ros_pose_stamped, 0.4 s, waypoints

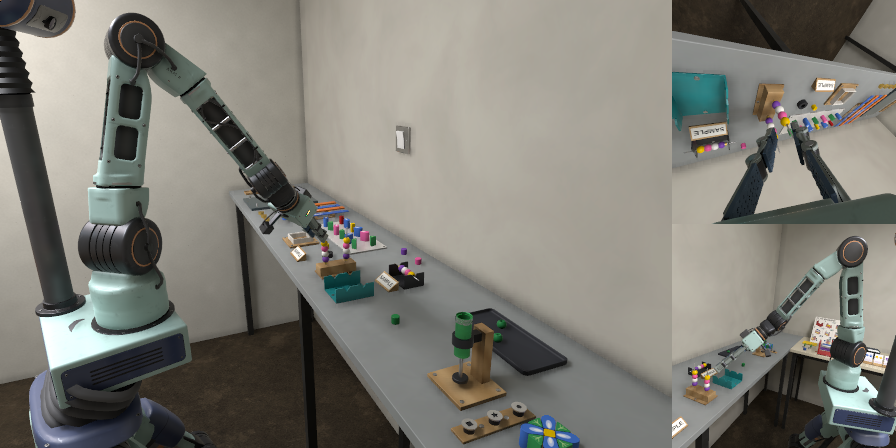R 520 87 139, 65 34 -67, -29 94 20, 27. Base. Camera -106 -868 516, 56 77 -30, 80 -59 -3
pose: {position: {x: 0.5197, y: 0.0872, z: 0.1394}, orientation: {x: -0.097, y: 0.910, z: 0.150, w: 0.375}}
gripper: {position: 0.0269}
base: {forward: 0.0000, left: 0.0000, turn_left: 0.000}

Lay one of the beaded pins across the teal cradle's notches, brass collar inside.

pose: {position: {x: 0.5144, y: 0.0864, z: 0.1402}, orientation: {x: -0.209, y: 0.891, z: 0.094, w: 0.393}}
base: {forward: 0.0000, left: 0.0002, turn_left: 0.000}
